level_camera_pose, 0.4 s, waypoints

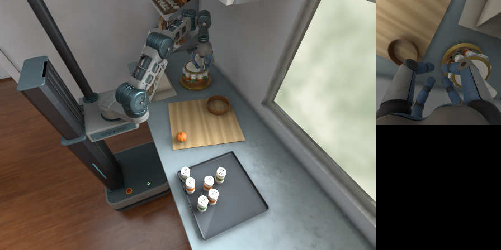R 74 647 968, 1 100 1, 13 -1 99, 31, tips 0 -26 157, 24 0 156, 0 25 156, -25 0 157. Base. Camera 1683, -1 78 63, 100 2 0
R519662492501600501513499599031t500500500i500500500m500500500r500500500 B500500500

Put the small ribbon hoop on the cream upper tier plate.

R527679455500600500554500584036t500499501i503500501m500503501r497500501
